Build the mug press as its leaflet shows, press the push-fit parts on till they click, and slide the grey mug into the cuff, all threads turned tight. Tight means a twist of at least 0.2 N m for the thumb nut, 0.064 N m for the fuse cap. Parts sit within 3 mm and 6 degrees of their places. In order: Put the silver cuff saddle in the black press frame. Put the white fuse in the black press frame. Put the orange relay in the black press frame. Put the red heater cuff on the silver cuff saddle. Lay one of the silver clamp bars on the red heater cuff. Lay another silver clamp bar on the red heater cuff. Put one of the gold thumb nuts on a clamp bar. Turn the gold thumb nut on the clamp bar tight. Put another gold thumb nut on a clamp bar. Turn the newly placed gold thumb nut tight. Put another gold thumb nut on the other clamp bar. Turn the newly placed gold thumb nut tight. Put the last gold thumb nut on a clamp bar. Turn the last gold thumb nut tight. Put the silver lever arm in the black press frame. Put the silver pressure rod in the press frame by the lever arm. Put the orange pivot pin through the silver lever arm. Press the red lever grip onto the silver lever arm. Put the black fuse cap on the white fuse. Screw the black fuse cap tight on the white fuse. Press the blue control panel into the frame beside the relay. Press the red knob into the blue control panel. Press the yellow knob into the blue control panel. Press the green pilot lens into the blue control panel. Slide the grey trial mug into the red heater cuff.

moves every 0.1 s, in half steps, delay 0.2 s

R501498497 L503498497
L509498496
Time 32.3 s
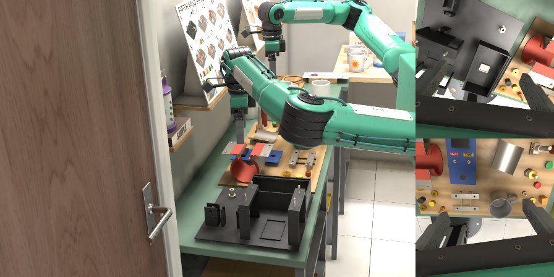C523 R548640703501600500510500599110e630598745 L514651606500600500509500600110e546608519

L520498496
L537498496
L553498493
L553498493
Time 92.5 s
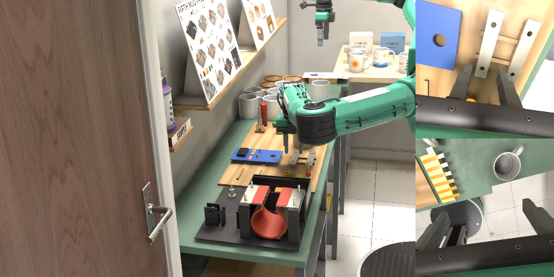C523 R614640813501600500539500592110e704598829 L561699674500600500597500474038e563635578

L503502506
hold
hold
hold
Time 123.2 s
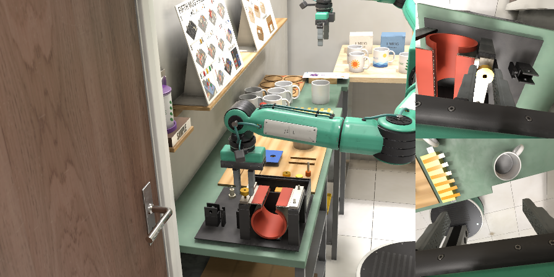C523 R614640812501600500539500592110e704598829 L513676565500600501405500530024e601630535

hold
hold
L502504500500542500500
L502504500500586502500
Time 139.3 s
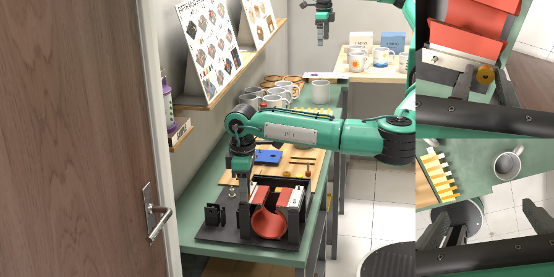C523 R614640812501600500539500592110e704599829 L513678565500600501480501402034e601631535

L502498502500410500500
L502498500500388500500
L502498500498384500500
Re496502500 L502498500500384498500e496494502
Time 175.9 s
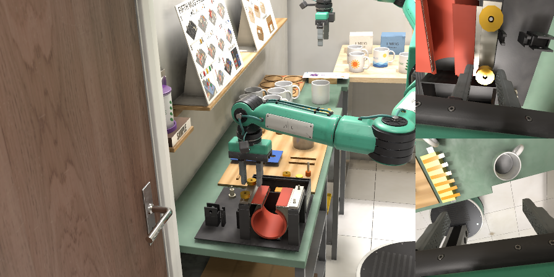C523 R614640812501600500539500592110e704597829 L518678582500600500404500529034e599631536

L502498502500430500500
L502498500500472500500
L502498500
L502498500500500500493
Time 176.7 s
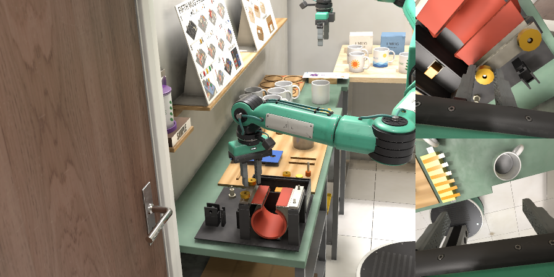C523 R614640812501600500539500592110e704597829 L518678583500600500406500467027e599631536

hold
hold
L502498500500500500493
L502498500500500500504
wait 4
L502498500500544500500
L502498500500590500500
L502498500500612500500
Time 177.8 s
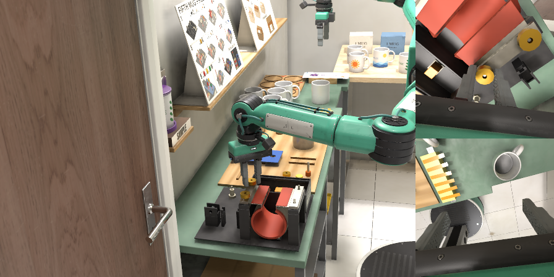C523 R614640812501600500539500592110e704597829 L518678583500600500405500469026e599631536

L502498500500610500500
L502498500500612500500
L502498500500612500500
Re496500499 L502498500500612500500e498494502
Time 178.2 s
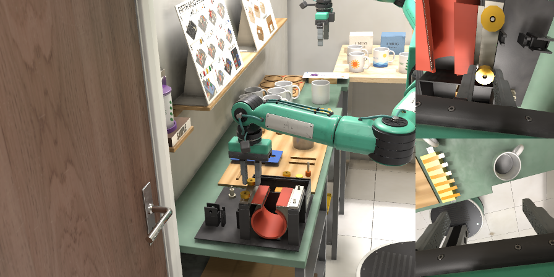C523 R614640812501600500539500592110e704597829 L518678583500600500411500545026e599631536

L502496500500612500500
L502496500500612500500
L502496500500612500500
L502496500500612500500
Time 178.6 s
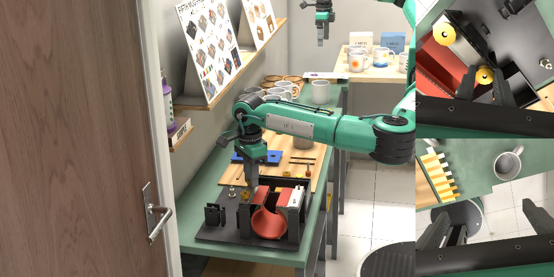C523 R614640812501600500539500592110e704597829 L518678583499600500470500596026e599631536

L502496500500612500500
L502496500500612500500
L502496500500612500500
L502496500500612500500
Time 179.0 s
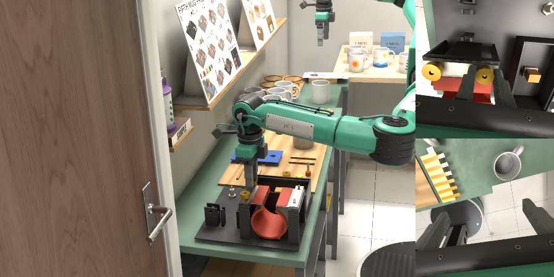C523 R614640812501600500539500592110e704597829 L518678583499600500548500588026e599631536

L502496500500612500500e494496503
L502496500500612498500
L502496500500612500500
L502496500500612500500
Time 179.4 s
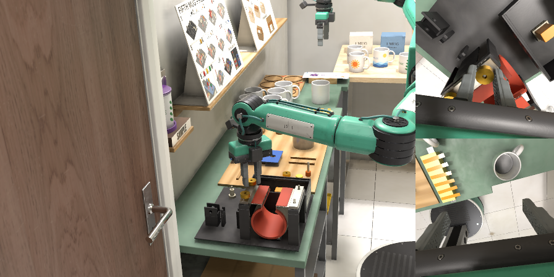C523 R614640812501600500539500592110e704597829 L518679583499600501597500526026e599631536

L502496500500612500500
L502496500500612500500
L504498501500612500504
Re496498499 L504496501500614500500e496494502
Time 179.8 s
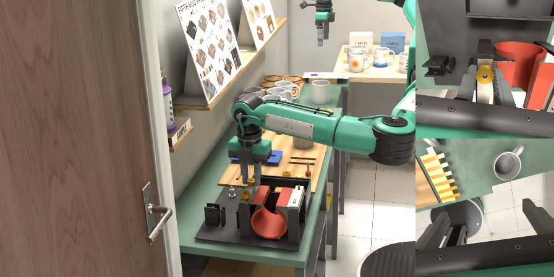C523 R614640812501600500539500592110e704597829 L518678582500600500586500449025e599631536

L504496501500606500500
L504496500502568500500
L502498500500530500504
hold
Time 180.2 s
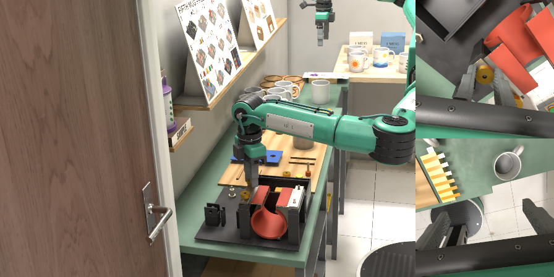C523 R614640812501600500539500592110e704597829 L518678583499600500528501404027e599631536

L502498500500502500500
hold
hold
L502498500500530500500
L502498500500556500500
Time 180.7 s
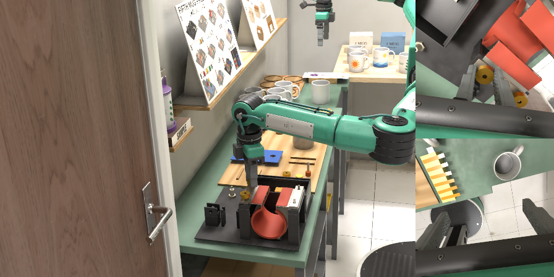C523 R614640812501600500539500592110e704597829 L518678583500600501522501403026e599631536

L502498500500546500500
hold
hold
hold
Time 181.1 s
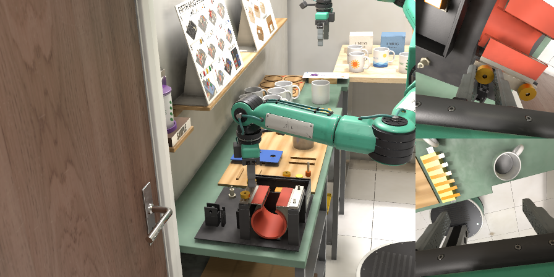C523 R614640812501600500539500592110e704597829 L518678583500600500496500400026e599631536

L502498500500530500500
L502498500500556500500
L502498500500544500500
L504498500500518500504
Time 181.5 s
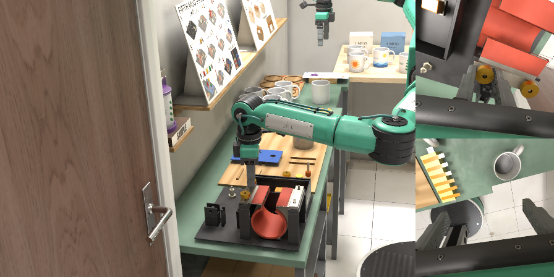C523 R614640812501600500539500592110e704597829 L518678583500600500482500402026e599631536

hold
hold
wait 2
L502498500500460500500
L502498500500420500500
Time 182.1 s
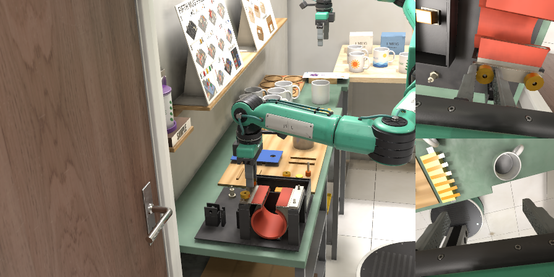C523 R614640812501600500539500592110e705597829 L518678583500600500469500405025e599631536

L502498500500398500500
L502498500500404500510
L502498500500438500509
L502498500500474500500
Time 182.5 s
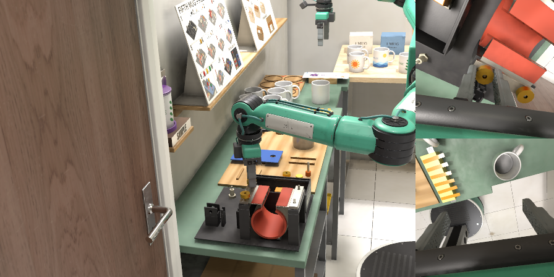C523 R614640812501600500539500592110e705597829 L518678583500600501513501401025e599632536

hold
L502498502500492500500
Re496500499 L502498502498458500500e496494502
L502498500498418500500
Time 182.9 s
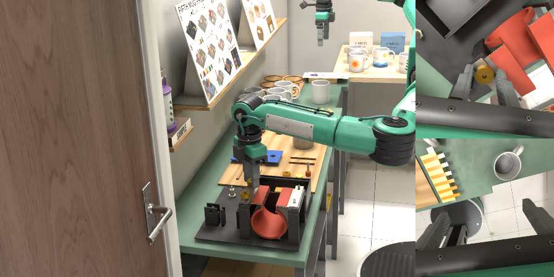C523 R614640812501600500539500592110e704597829 L518678582500600501541501409034e599632536

L502496500500396500500
L504498500500390500500
L502498500500390500500
L502498500500392500500
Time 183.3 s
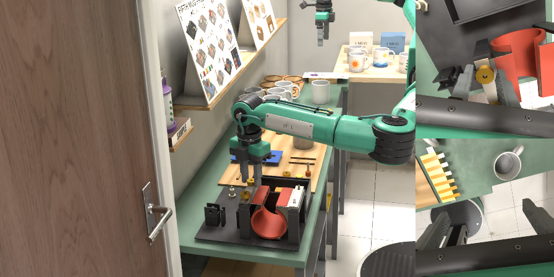C523 R614640812501600500539500592110e704597829 L518678583500600501579500438034e599631536

L502498500500390500500
L502498500500398500500
L502498500500434500500
L502498500500474500500
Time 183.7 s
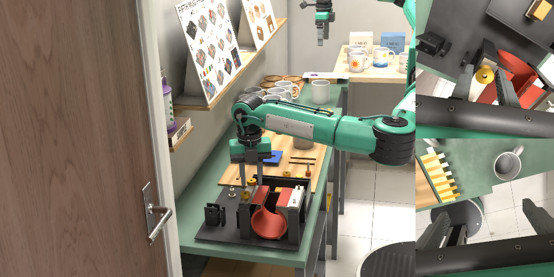C523 R614640812501600500539500592110e704597829 L518678583500600501599500512034e599632536

hold
L502496502500500500493
hold
L502498500500500500493
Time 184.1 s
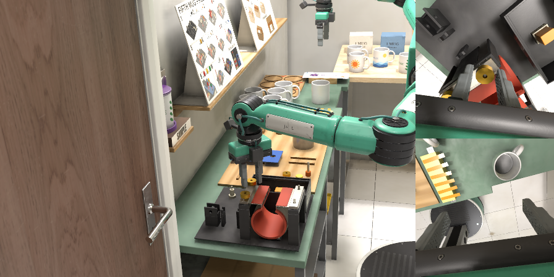C523 R614640812501600500539500592110e704597829 L518678582500600501591500540034e599632536

L502498500
hold
hold
L502498500500538500493e498496500
Re496506502 L502498500500574500504
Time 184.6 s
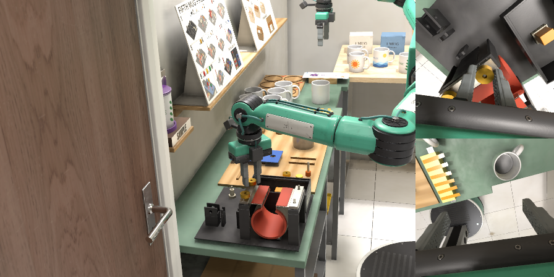C523 R614640812501600500539500592110e704597829 L518678583500600501591500540026e599632536

L502498500500592500500
L502498500500592502504
L502498500500594502500e498496498
L502498500500588500500
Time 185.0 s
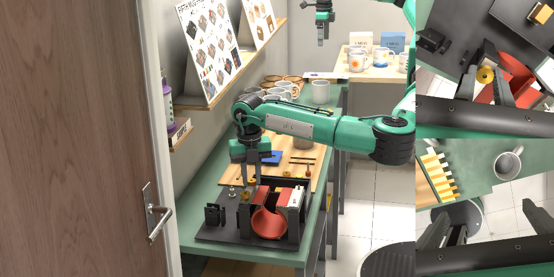C523 R614640812501600500539500592110e704598829 L518678583500600501600500500025e599632536

L502498502500558500500
L502498502500524500504
hold
hold
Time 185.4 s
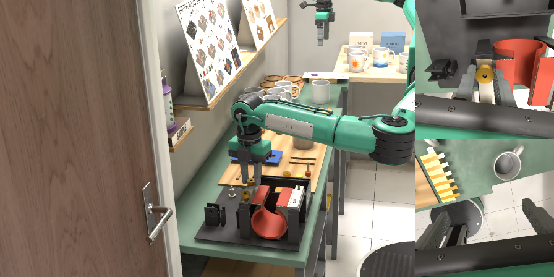C523 R614640812501600500539500592110e704598829 L518678583500600501585500447027e599631536

L502498500
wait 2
L502498500500538500500
L502498500500576500500
L502498500500594500500
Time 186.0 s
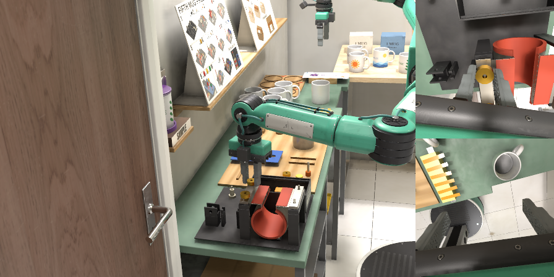C523 R614640812501600500539500592110e704598829 L518678583500600501583500444026e599631536

L502498500500592500500
L502498500500592500504
L502498500500588500510
Re496500499 L504498500500558500507e496494502
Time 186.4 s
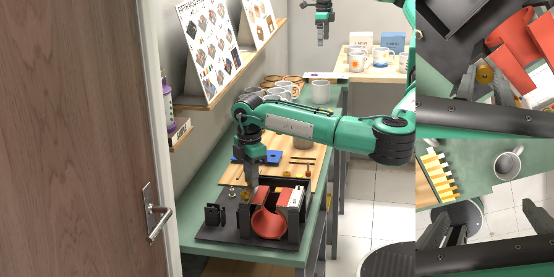C523 R614640812501600500539500592110e704598829 L518678583500600501532501405027e599632536

L504498500500524500500
L502498500
hold
hold
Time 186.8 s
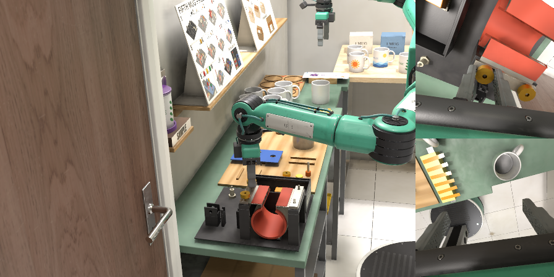C523 R614640812501600500539500592110e704598829 L518678583500600501499501400026e599631536

L502498500500492500500
L502498502500456500500
L502498502500418500500
L502498500500396500500
